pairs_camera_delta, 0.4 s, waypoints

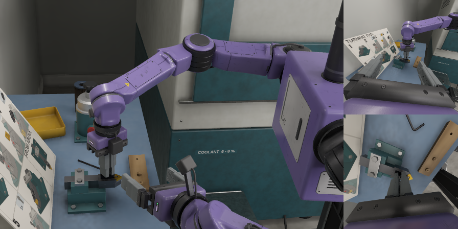R -172 148 1225, -7 87 50, 74 -29 61, 7. L -44 129 915, -54 -29 79, 83 -5 55, 94. Camera 842, 7 -87 -50

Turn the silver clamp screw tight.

R: position x=+0 y=+0 z=+0 rotation rx=-3.5 ry=+43.7 rz=+25.1 grip=-7 | L: position x=+0 y=+0 z=+0
